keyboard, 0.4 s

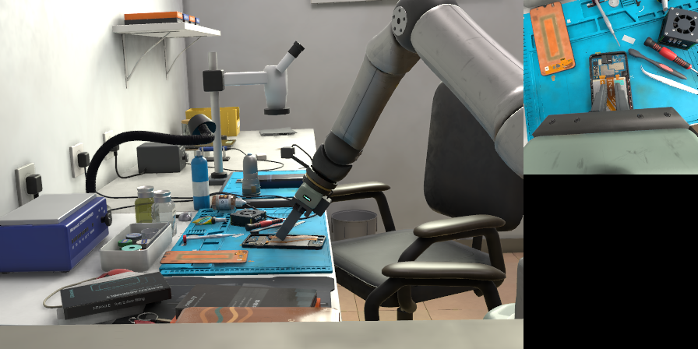R 30 368 1274, -56 81 14, 23 -1 97, 14. Camera 1195, -1 19 98, 100 4 0

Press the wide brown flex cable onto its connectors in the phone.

> e1 z15
